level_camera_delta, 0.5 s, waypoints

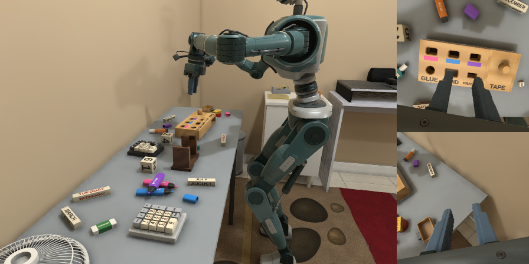R -11 218 1631, -56 64 -52, -68 0 74, 29. L -26 241 1158, -12 99 6, 40 -1 92, 29. Base. Camera 426, 0 35 94, 100 0 0

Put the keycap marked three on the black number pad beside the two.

R500500500 L561521588500568500500 B500500500
